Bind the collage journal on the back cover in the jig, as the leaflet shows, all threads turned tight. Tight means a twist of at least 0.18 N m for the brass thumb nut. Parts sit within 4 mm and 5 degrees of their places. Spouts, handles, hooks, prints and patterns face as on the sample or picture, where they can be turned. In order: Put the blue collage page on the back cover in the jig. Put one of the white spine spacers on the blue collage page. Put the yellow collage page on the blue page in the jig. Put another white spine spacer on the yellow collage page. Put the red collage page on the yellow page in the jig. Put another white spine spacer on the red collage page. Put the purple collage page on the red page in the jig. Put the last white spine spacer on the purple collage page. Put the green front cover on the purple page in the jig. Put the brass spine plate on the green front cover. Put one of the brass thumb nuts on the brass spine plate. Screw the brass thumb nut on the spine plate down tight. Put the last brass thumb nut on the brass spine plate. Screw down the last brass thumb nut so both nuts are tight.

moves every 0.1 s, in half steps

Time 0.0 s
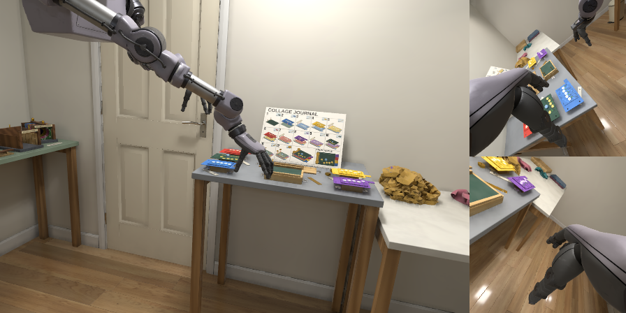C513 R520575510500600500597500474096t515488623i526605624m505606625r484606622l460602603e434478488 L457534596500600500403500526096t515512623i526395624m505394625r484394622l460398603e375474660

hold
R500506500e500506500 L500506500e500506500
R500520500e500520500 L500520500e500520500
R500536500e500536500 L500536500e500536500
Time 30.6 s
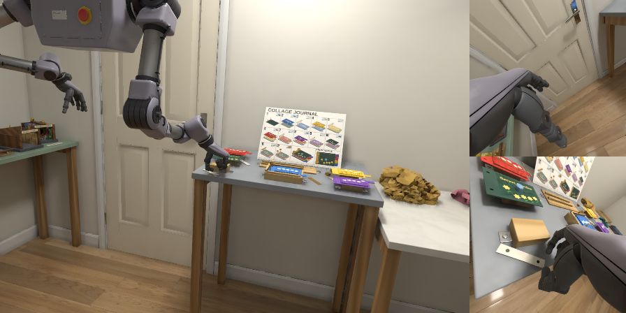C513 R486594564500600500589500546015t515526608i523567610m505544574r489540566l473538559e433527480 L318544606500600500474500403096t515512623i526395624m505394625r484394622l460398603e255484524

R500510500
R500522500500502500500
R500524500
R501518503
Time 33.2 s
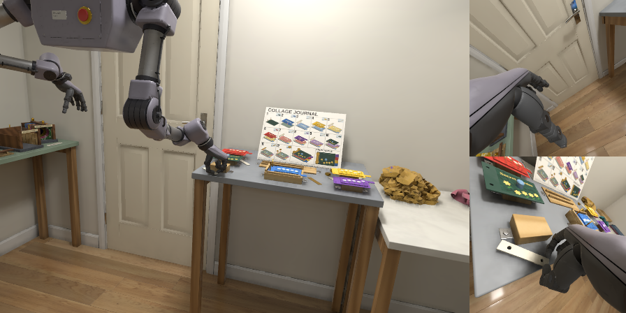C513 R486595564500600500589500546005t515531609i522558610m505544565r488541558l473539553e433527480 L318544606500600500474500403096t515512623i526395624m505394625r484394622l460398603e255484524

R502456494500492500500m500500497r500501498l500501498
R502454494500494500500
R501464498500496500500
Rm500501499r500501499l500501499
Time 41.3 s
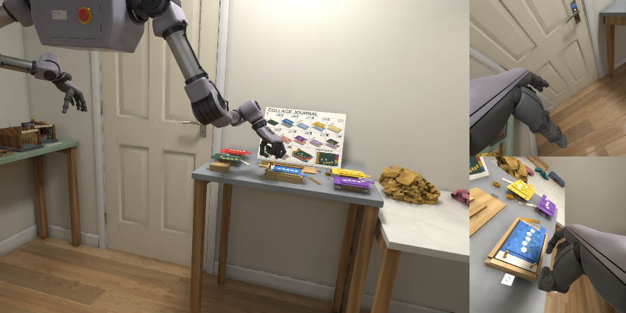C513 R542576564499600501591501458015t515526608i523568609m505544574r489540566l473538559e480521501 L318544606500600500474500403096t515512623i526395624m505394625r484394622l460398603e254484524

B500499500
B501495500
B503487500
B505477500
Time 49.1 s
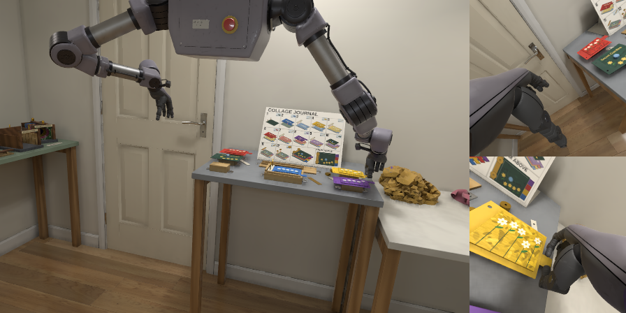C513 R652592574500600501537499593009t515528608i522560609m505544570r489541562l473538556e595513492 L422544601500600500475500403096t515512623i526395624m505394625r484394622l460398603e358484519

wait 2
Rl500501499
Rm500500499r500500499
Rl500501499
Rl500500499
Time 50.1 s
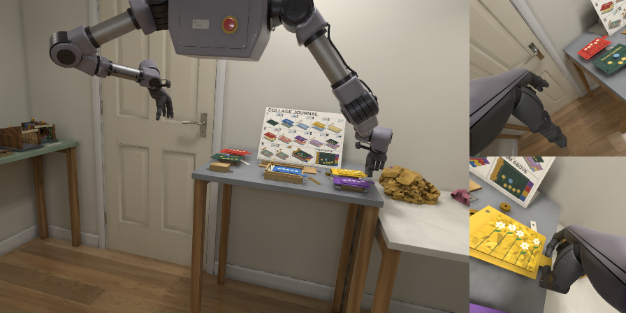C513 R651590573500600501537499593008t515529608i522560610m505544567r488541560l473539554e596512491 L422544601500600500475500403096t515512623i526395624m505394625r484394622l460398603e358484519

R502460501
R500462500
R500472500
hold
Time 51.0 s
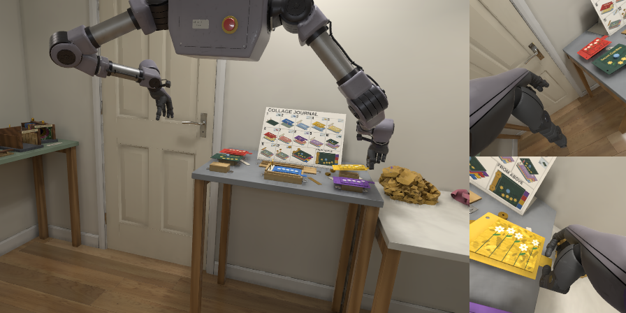C513 R651582574500600501537499593008t515529608i522560610m505544567r488541560l473539554e600508486 L422544601500600500475500403096t515512623i526395624m505394625r484394622l460398603e358484519

R473476494501500503500
R449474486
R426480482502500504500
R407486477503500507500
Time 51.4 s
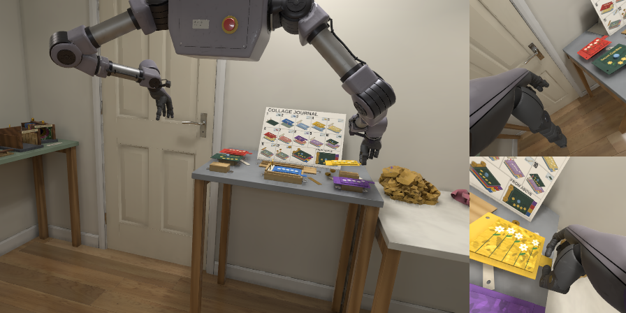C513 R639577571499600502537499593008t515529608i522560610m505544567r488541560l473539554e600505478 L422544601500600500475500403096t515512623i526395624m505394625r484394622l460398603e358484519

R400492474503502507500
R397494475503502507500
R397494475504500508500
R397494475504500508500
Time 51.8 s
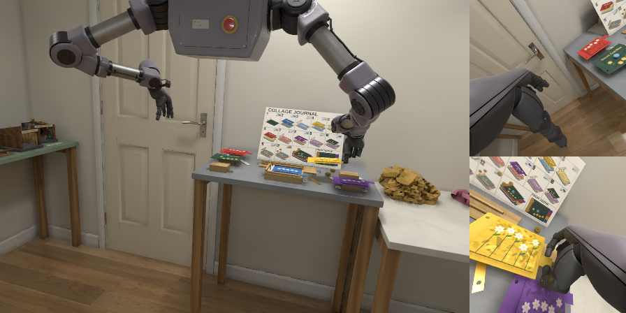C513 R618575565494600504538498592008t515529608i522560610m505544567r488541560l473539554e593504466 L422544601500600500475500403096t515512623i526395624m505394625r484394622l460398603e358484519

R396494472502502508500
R395494474502502508500
R400496474503500507500
R407504477503500507500
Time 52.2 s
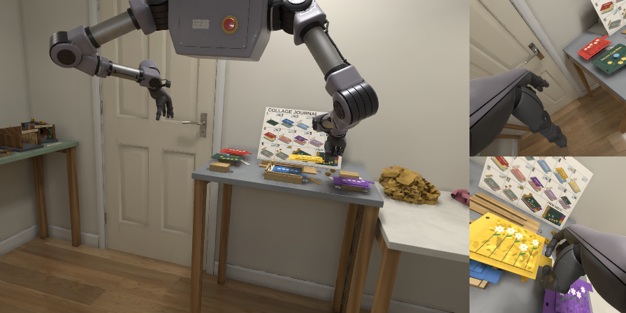C513 R596574560490599506540498592008t515529608i522560610m505544567r488541560l473539554e579508457 L422544601500600500475500403096t515512623i526395624m505394625r484394622l460398603e358484519

R417510481
R444518487501500503500
R471522493501500503500
R491518496
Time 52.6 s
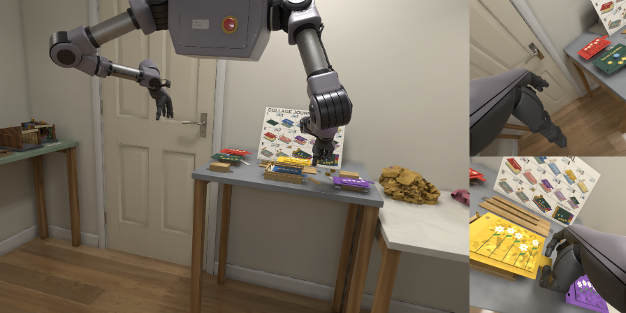C513 R586578557488599507540498592008t515529608i522560610m505544567r488541560l473539554e563513454 L422544601500600500475500403096t515512623i526395624m505394625r484394622l460398603e358484519

R496510499
hold
hold
hold
hold
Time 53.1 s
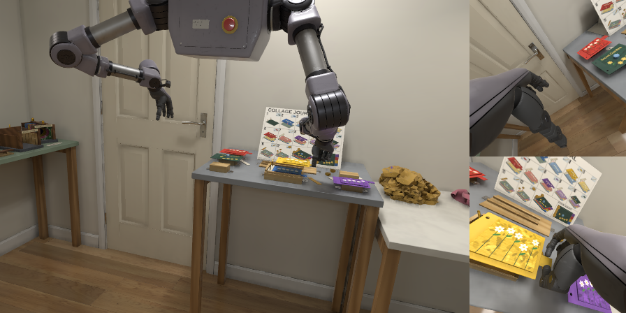C513 R586579557488599507540499592008t515529608i522560610m505544567r488541560l473539554e561514454 L422544601500600500475500403096t515512623i526395624m505394625r484394622l460398603e358484519

hold
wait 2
R493500507
R485502516t501504499i499494497
R475502524
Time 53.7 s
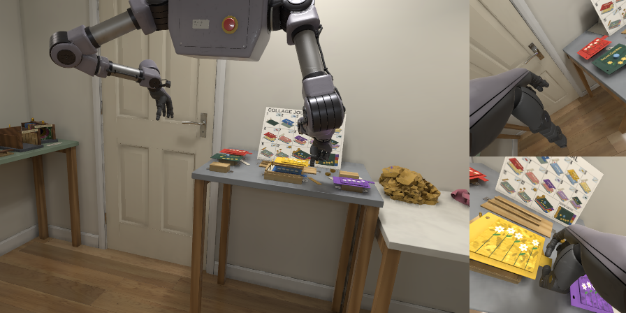C513 R584579559488599507540499592008t515529609i522560610m505544567r488541560l473539554e559515456 L422544601500600500475500403096t515512623i526395624m505394625r484394622l460398603e358484519

R473502526
R477504523
R483508518499500497500
R490510508
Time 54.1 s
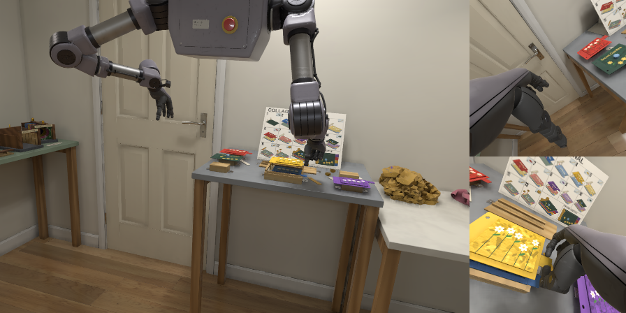C513 R579580563489599507540498592008t515528609i522560610m505544567r488541560l473539554e549520461 L422544601500600500475500403096t515512623i526395624m505394625r484394622l460398603e358484519

R496510502500500500500
R500510500
R500512500
R500512500
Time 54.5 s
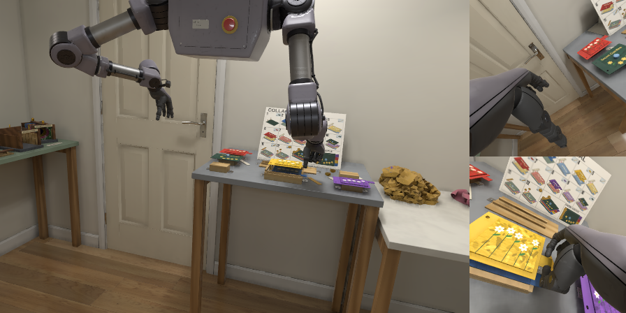C513 R579583563489599506540498592008t515528609i522560610m505544567r488541560l473539554e548521462 L422544601500600500475500403096t515512623i526395624m505394625r484394622l460398603e358484519

R500512500
R500510500
R500510500
R500506500
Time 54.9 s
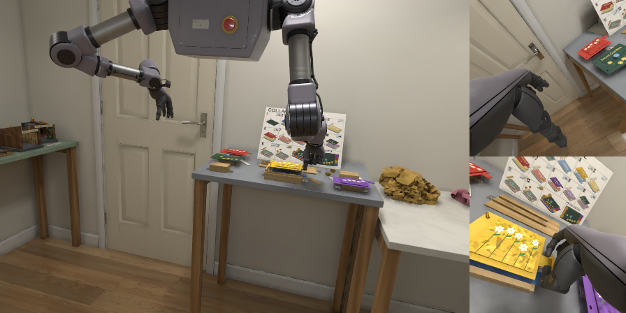C513 R579585563489599507540498592008t515528609i522560610m505544567r488541560l473539554e548521463 L422544601500600500475500403096t515512623i526395624m505394625r484394622l460398603e358484519

hold
hold
hold
hold
R500508500
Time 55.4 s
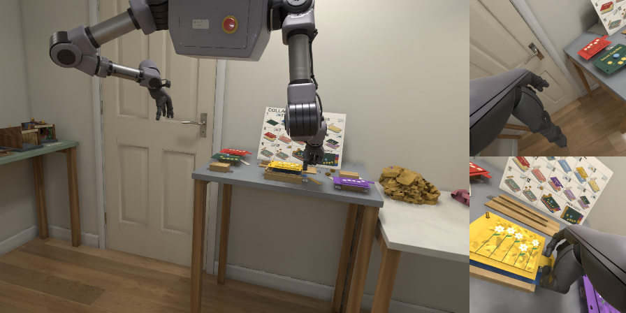C513 R579585563489599507540498592008t515528609i522560610m505544567r488541560l473539554e547522463 L422544601500600500475500403096t515512623i526395624m505394625r484394622l460398603e358484519

R500516500
R500518500
R501516498
R502510501
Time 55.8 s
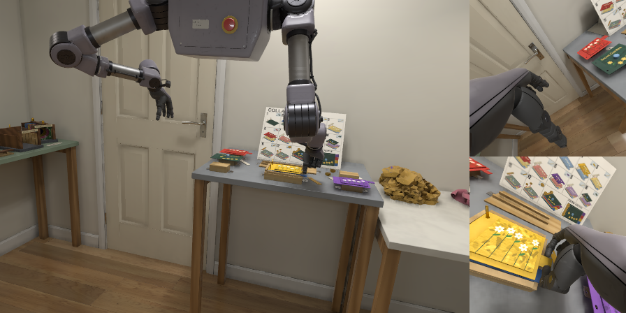C513 R579589563489599506540498592008t515528609i522560610m505544567r488541560l473539554e547522464 L422544601500600500475500403096t515512623i526395624m505394625r484394622l460398603e358484519

R500504500t501504499i500496498
Rt500501499i500499499
Rt500499500i500501500
hold
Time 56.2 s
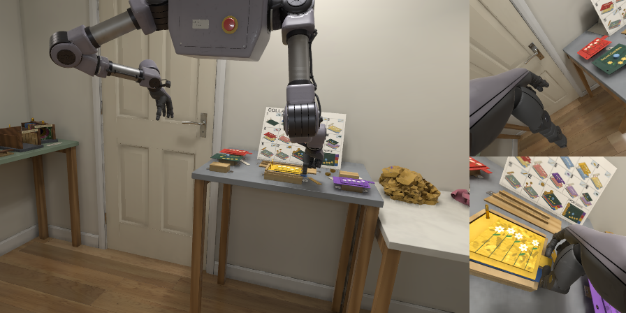C513 R579589563489599507540498592009t515528609i522560610m505544567r488541560l473539554e547522464 L422544601500600500475500403096t515512623i526395624m505394625r484394622l460398603e358484519

Rt500498500i500501500
Rt500498500i500502500
Rt500496500i500504500
Rt500492500i501508500m500500502r500500502l500500502
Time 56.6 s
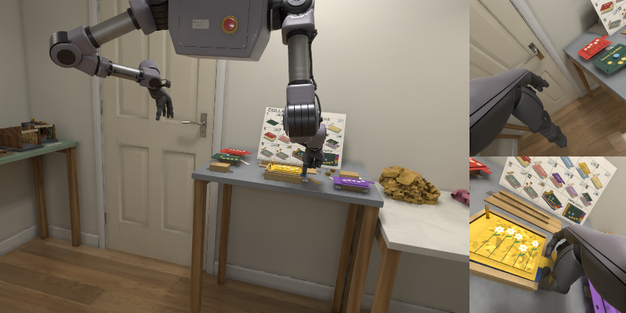C513 R579589563489599507540498592013t515525609i522563610m505544567r488541560l473539554e547522464 L422544601500600500475500403096t515512623i526395624m505394625r484394622l460398603e358484519

Rt500489501i501510500m500500504r500499504l500499503
Rt501493500m500500505r500499505l500499504
Rt500499500m500500504
Rt500503500m500500503r500500503l500500502
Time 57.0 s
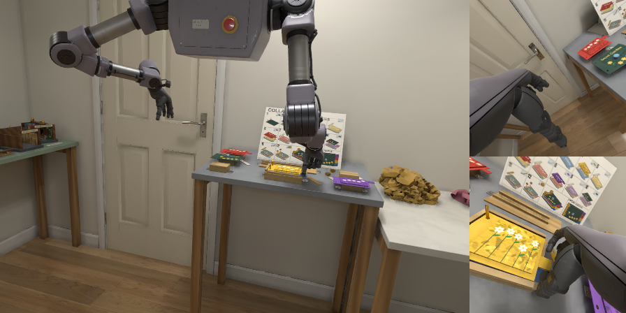C513 R579589563489599507540498592025t515518609i523572610m505544573r489540565l473538558e547522464 L422544601500600500475500403096t515512623i526395624m505394625r484394622l460398603e358484519

Rt500503500
hold
hold
R500492500
R500486500
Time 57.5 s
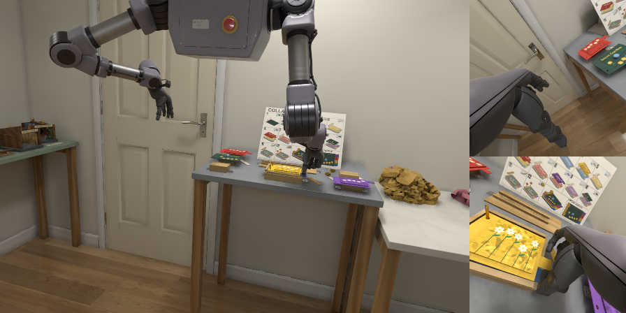C513 R579588563489599507540498592023t515520609i523572610m505544574r489540566l473538559e547522464 L422544601500600500475500403096t515512623i526395624m505394625r484394622l460398603e358484519

R500478500
R500474500
hold
R500494500
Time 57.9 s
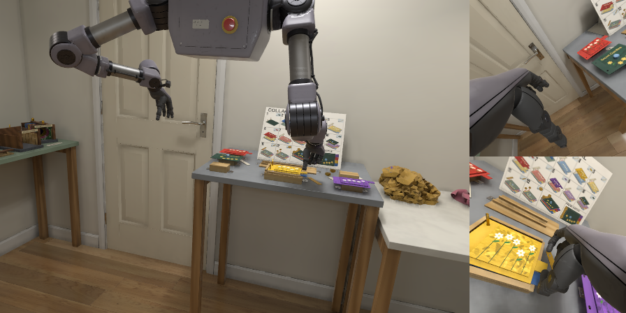C513 R579584563489599507540498592023t515520609i523572610m505544574r489540566l473538559e548521463 L422544601500600500475500403096t515512623i526395624m505394625r484394622l460398603e358484519

hold
hold
hold
B501493504
B502480510
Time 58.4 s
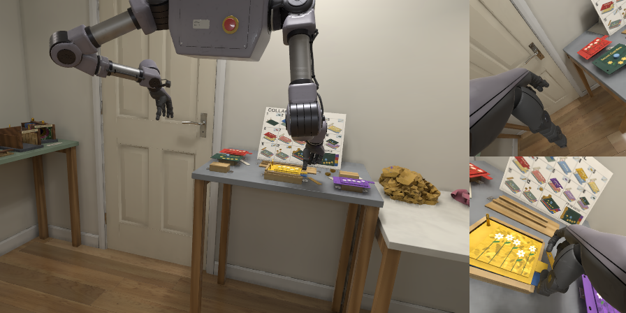C513 R579584564489599507539498592023t515520609i523572610m505544574r489540566l473538559e548521463 L422544600500600500475500403096t515512623i526395624m505394625r484394622l460398603e359484518

B504464518
B505452524
B506443529
B507439531
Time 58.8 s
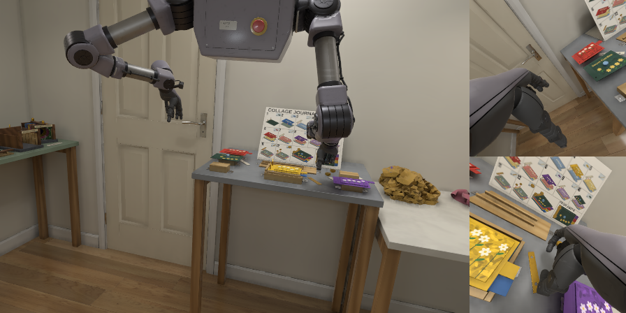C513 R596584567489599506533498595023t515520609i523572610m505544574r489540566l473538559e569521465 L437544593500600500482500402096t515512623i526395624m505394625r484394622l460398603e377484508

B507438531
B507441530
B506448527
B505460521
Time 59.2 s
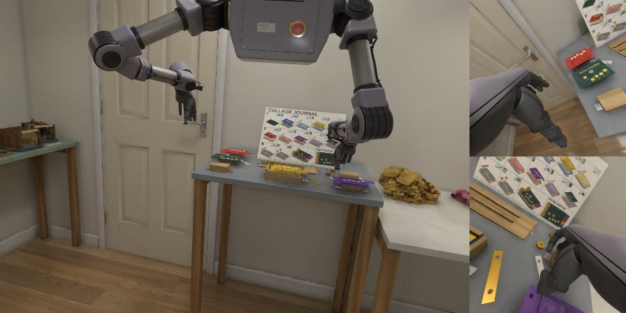C513 R615584574488599505525498597023t515520609i523572610m505544574r489540566l473538559e597521469 L454544585500600500491500400096t515512623i526395624m505394625r484394622l460398603e402484495

B503474513
B501488506
hold
hold
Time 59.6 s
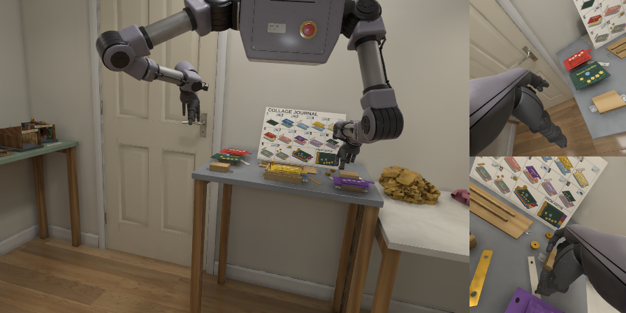C513 R618584575488599504523498597023t515520609i523572610m505544574r489540566l473538559e606521471 L457544584500600500492500400096t515512623i526395624m505394625r484394622l460398603e409484492

R500500500
hold
hold
hold
R508490510500490500500t500503500i500496500
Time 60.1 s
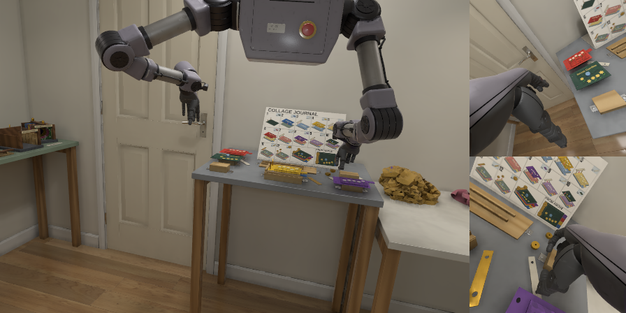C513 R618584575488599504523499597023t515520609i523572610m505544574r489540566l473538559e605521470 L457544584500600500492500400096t515512623i526395624m505394625r484394622l460398603e409484492

R517484521498478499500t500501499i500499499
R528486530499462497500t501503499i500496499m500500499r500500499l500500499
R528496533501450496500t500501500i500498500m500500501r500500501l500500501
R528502533501442496500t500499500i500499500r500500501
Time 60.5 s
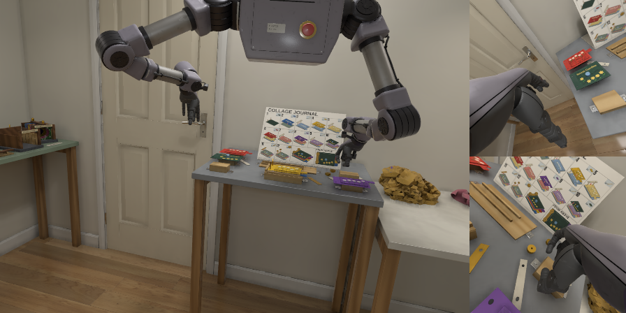C513 R624582581490599501493499600018t516523608i523568609m505543574r489540566l473538559e620520476 L457544584500600500492500400096t515512623i526395624m505394625r484394622l460398603e409484492

R528504533501440496500t500502499i500497499m500500499r500500499l500500499
R527506532499442497500t500502500i500499500m500501500r500500499l500499500
R527506532499442497500t500501500i500498500m500500499l500500499
R525506531502442497500t500503499i500497499m500500499r500500499l500500499
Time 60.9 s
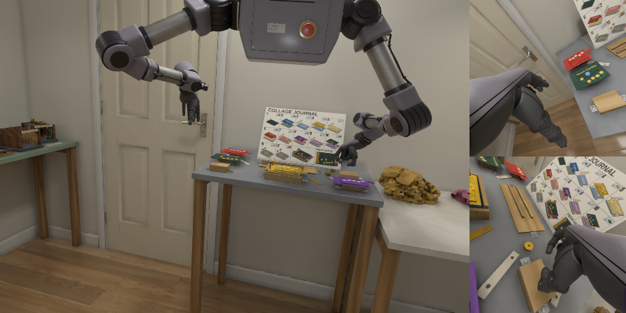C513 R629583588493600497452499588016t516524608i523567609m505544574r489540565l473537559e635518489 L457544584500600500492500400096t515512623i526395624m505394625r484394622l460398603e409484492

R525508531502440497500t500501500i500501500m500500501r500500501l500500501
R525510531502442497500m500500501l500500501
R525510531502442497500r500500501
R526510529502442497500i500501501
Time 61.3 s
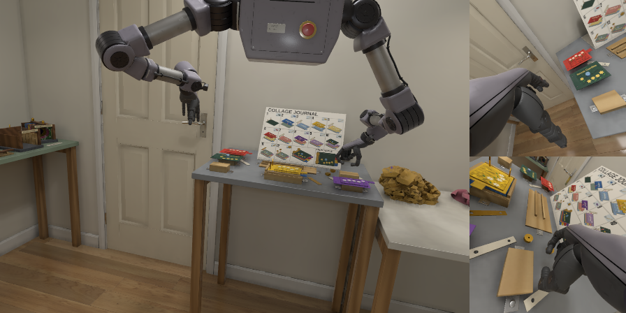C513 R635585594497600497421500561016t516525608i523568609m505544574r489540566l473538560e639518504 L457544584500600500492500400096t515512623i526395624m505394625r484394622l460398603e409484492

R525510531504440498500
R525512531504440498500
R526514529502440497500
R526518529502442497500
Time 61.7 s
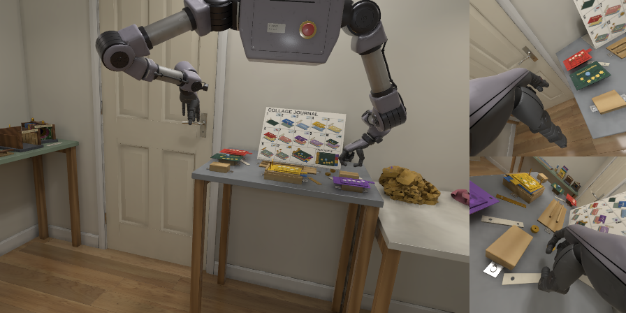C513 R640588600499600498403500522016t516525608i523568610m505544574r489540566l473538560e636519525 L457544584500600500492500400096t515512623i526395624m505394625r484394622l460398603e409484492

R525522531504444498500
R519528525503460499500
R513530516501478498500
R507522504499492497500
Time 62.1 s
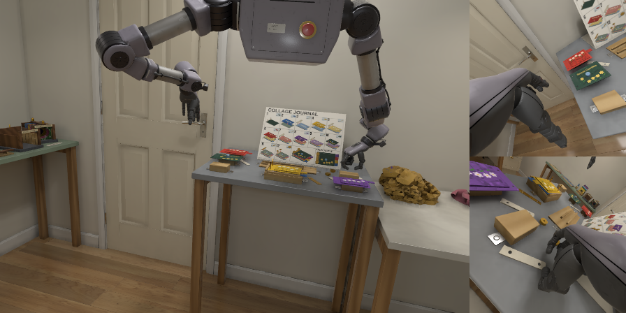C513 R644594605499600500400499498016t516525608i523568610m505544574r489540566l473538560e632515544 L457544584500600500492500400096t515512623i526395624m505394625r484394622l460398603e409484492

hold
hold
hold
hold
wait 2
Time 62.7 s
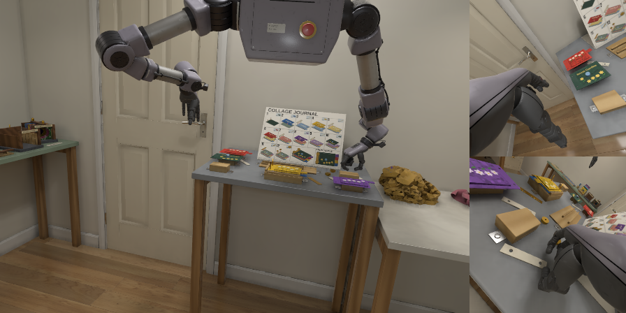C513 R644594605500600500400500498016t516525608i523568610m505544574r489540566l473538560e631515545 L457544584500600500492500400096t515512623i526395624m505394625r484394622l460398603e409484492

R503512499
R503522499
R502522501
R500516500
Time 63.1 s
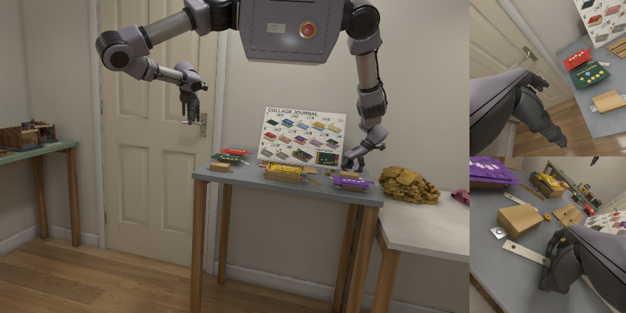C513 R644598605500600500400500498016t516525608i523568610m505544574r489540566l473538560e630514548 L457544584500600500492500400096t515512623i526395624m505394625r484394622l460398603e409484492

hold
hold
hold
Rt500502500i500498500
Rt500505500i500495500
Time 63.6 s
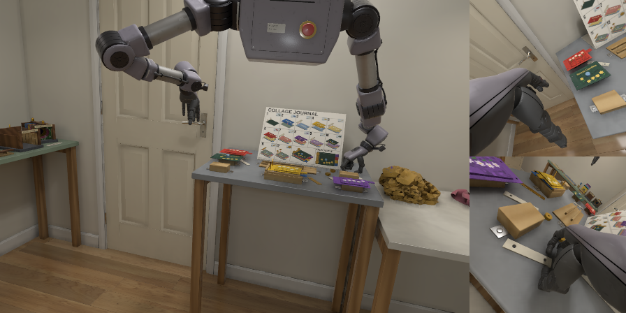C513 R644598604500600500400500498015t516526608i523567610m505544574r489540566l473538560e630513549 L457544584500600500492500400096t515512623i526395624m505394625r484394622l460398603e409484492

hold
Ri500495500
Ri500495500
Rt500501500i500495500
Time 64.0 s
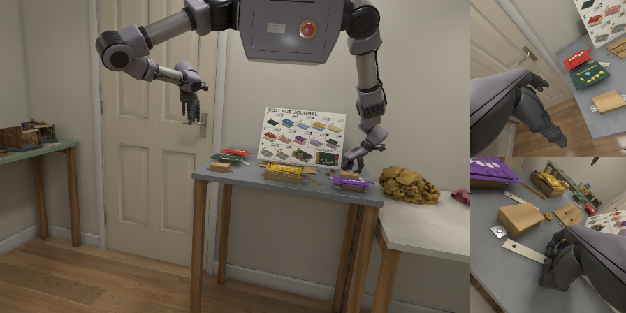C513 R644598604500600500400500498007t516530608i522561610m505544574r489540566l473538560e630513549 L457544584500600500492500400096t515512623i526395624m505394625r484394622l460398603e409484492

Rt500502500i500495499
Rt500503500i500495499
Rt500499500i500499499
Rt500503498i500497498m500500499r500500499l500500499
Ri500496498m500500497r500500497l500500497
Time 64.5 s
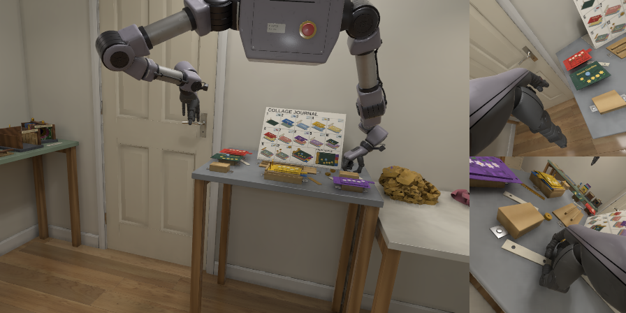C513 R644598604500600500400500498006t516530608i522558609m505544574r489540566l473538560e630513549 L457544584500600500492500400096t515512623i526395624m505394625r484394622l460398603e409484492

Rt501505498i500496498
Ri500495498m500500497r500500497
Rt501506498i500494498m500500497r500500497l500500498
Rt501507498m500500497l500500498
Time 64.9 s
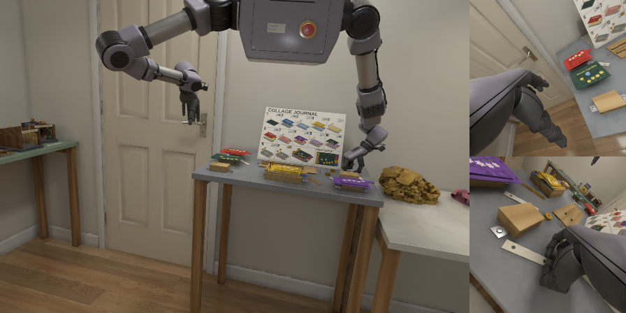C513 R644598604500600500400500498005t515530608i522558609m505544570r489540562l473538557e630513549 L457544584500600500492500400096t515512623i526395624m505394625r484394622l460398603e409484492

Rt501508498i499493497m500500497r500500497l500500498
R500494500t501509497i499492496m500500497r500500497l500500498
R500486500
R500472500m500500497r500501498l500501498
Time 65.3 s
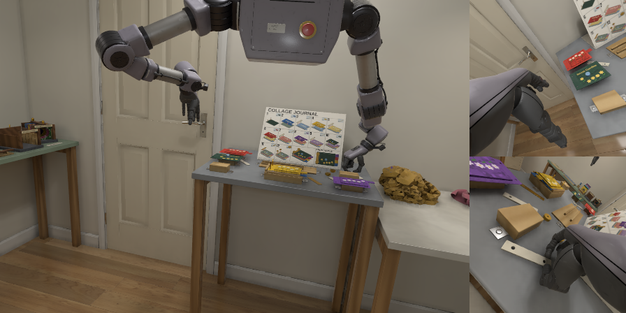C513 R644597605500600500400500498005t515531609i522558610m505544567r489540559l473538554e630514548 L457544584500600500492500400096t515512623i526395624m505394625r484394622l460398603e409484492

R500460500
R500454500
R501458498m500501498r500501498l500501498
R501476498
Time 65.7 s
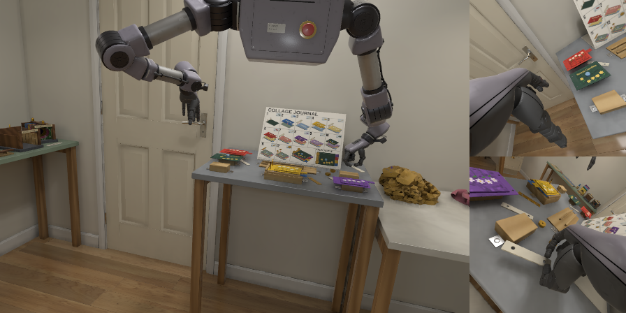C513 R644588605501600500400501498005t515531609i522558610m505544564r488541557l473539552e633516541 L457544584500600500492500400096t515512623i526395624m505394625r484394622l460398603e409484492

R500492500
hold
hold
hold
hold
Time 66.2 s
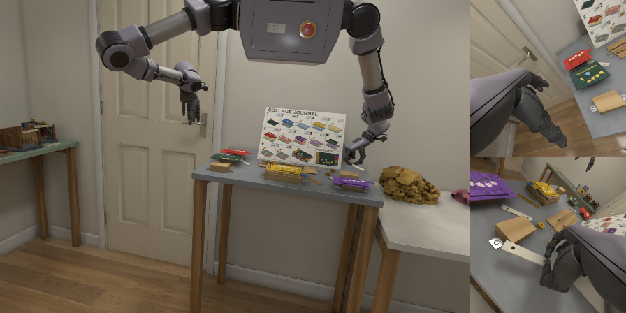C513 R644587605500600500400500498006t515531609i522558610m505545563r488542556l472539551e633516541 L457544584500600500492500400096t515512623i526395624m505394625r484394622l460398603e409484492

R500482500
R500462500
R503446499
R500446500
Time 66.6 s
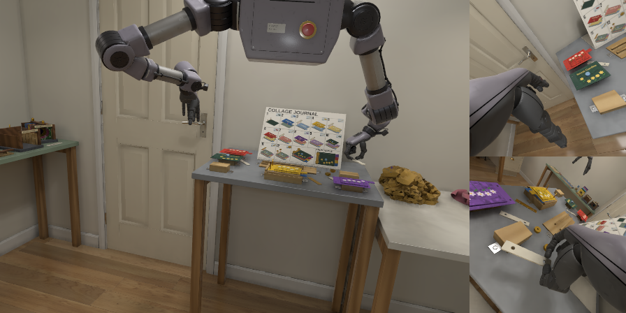C513 R644579604501600500400501498006t515531609i522558610m505545563r488542556l472539551e636516538 L457544584500600500492500400096t515512623i526395624m505394625r484394622l460398603e409484492

R500464500
hold
R500500500499500502500
R500500500
